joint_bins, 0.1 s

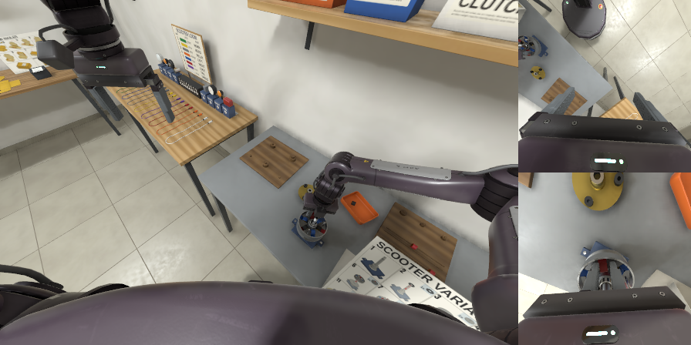R joints 79 45 -107 102 -67 -13 -27, 425 -196 108, 0 -1 -100, -13 -99 1, 19. L joints -18 146 35 99 -83 52 130, 450 280 530, 0 0 -100, 0 100 0, 110. Torso joints 903. Base. Camera 130 4 757, 61 3 -79, 5 -100 0

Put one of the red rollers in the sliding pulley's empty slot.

129 129 129 130 126 128 129 68 128 128 128 128 128 128 128 255 128 128 128 128
